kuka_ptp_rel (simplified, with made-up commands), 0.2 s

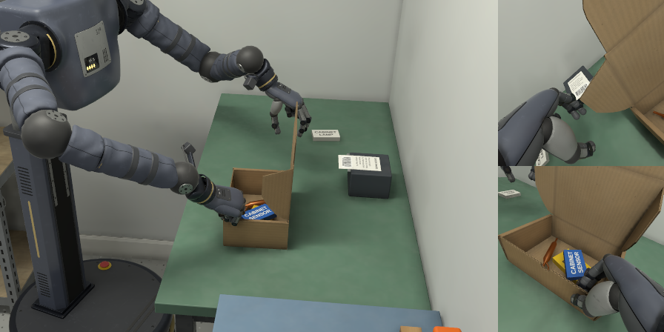R joints 82 44 -115 91 101 -17 12, 549 -115 856, -18 35 -92, 86 51 3, 0, tips 17 38 125, 20 50 124, 6 48 124, -11 44 57, -24 41 53. L joints 41 31 -38 106 19 -92 50, 589 197 956, 6 1 -100, -98 -20 -6, 45, tips 15 -17 125, 24 -77 125, 6 -77 125, -10 -40 66, -22 -39 59. Torso joints 723. Base. Camera 1111 -1336 1785, -33 80 -50, 92 39 2

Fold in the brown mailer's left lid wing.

L: PTP_REL {A1 0.49, A2 0.55, A3 0.04, A4 -1.00, A5 3.20, A6 2.19, A7 -4.12}
